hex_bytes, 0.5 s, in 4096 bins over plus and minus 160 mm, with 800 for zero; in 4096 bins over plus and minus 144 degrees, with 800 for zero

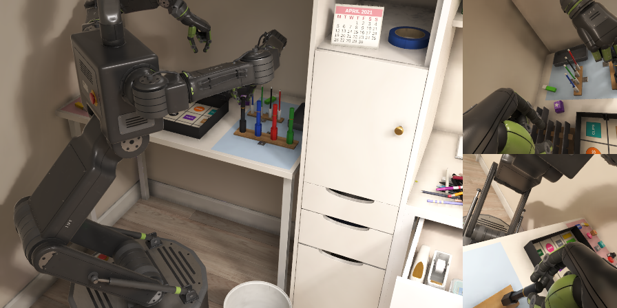R 38 864 1673, 0 100 -1, -99 0 -10, 13, tips 15 32 124, 23 61 125, 6 60 125, -10 40 66, -21 39 60. L -115 761 1861, 0 100 0, -98 0 -17, 8, tips 15 -30 124, 15 -63 125, 6 -44 75, -10 -40 66, -22 -39 59. Base. Camera 1006, 0 55 84, 100 0 0

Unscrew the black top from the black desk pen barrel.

7FC80480B8017FD677FFF8168B67C27F57B77E27FE7AD7D48007FF7E08048007D7800800800800800800EA1800800800800800800800800800800800800800800800800800800
